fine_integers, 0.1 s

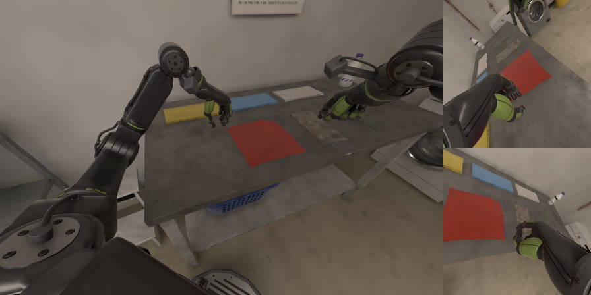R 532 -90 1047, 0 -1 -100, 99 16 0, 0, tips 33 78 94, 29 110 122, 5 40 64, -10 38 59, -22 37 55. L 481 228 1003, 1 0 -100, -70 71 -1, 21, tips 15 -29 125, 21 -65 126, 4 -65 125, -12 -66 122, -28 -68 109. Camera 98 36 1293, 66 31 -68, 42 -91 0
53219,-8953,104748,20319,23952,-99,0,3286,7808,9418,2881,10977,12168,548,4008,6424,-954,3754,5883,-2164,3745,5464,48145,22756,100301,-11914,28989,-46,2144,1524,-2874,12475,2061,-6513,12578,417,-6524,12547,-1222,-6588,12171,-2786,-6775,10881

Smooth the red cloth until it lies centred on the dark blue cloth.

done
